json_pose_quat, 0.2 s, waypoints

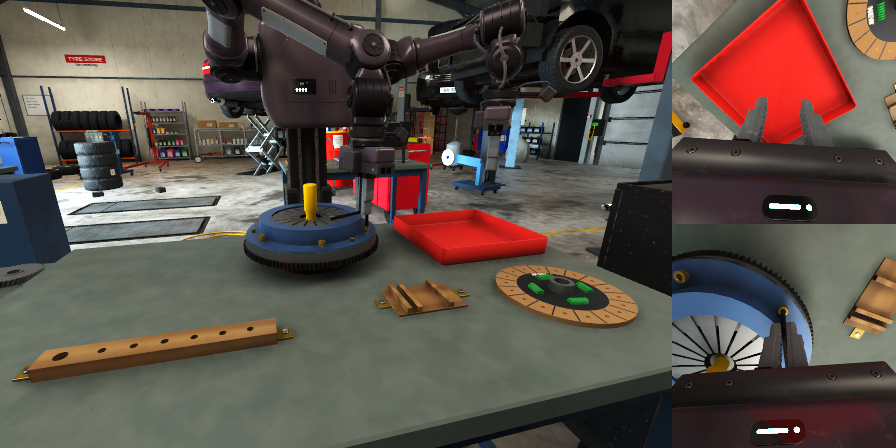R 468 33 973, 2 -4 -100, 91 42 0, 5. L 432 347 1045, 0 0 -100, 77 -64 0, 37. Base. Camera 1073 -163 1135, -93 21 -29, 23 97 -1
{"right": {"position": [0.468, 0.033, 0.973], "rotation": [0.018, 0.541, 0.841, -0.012], "gripper": 0.005}, "left": {"position": [0.432, 0.347, 1.045], "rotation": [0.000, -0.905, -0.425, 0.002], "gripper": 0.037}, "base": [0.000, 0.000, 0.000]}

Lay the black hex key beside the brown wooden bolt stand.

{"right": {"position": [0.473, 0.027, 0.999], "rotation": [0.018, 0.543, 0.839, -0.012], "gripper": 0.000}, "left": {"position": [0.433, 0.346, 1.045], "rotation": [-0.002, -0.903, -0.430, 0.004]}}
